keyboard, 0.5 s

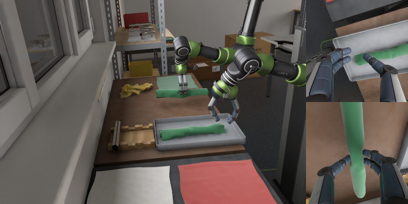R 115 491 1281, 2 99 -17, 6 -17 -98, 25, tips 0 -21 146, 12 21 147, -12 21 147. L 235 472 912, 0 100 0, -96 0 28, 28, tips 0 23 145, 12 -22 147, -12 -22 147. Base. Camera 1370, -3 39 92, 100 7 0

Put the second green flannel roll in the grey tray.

R> x15 B 0 21 0.0
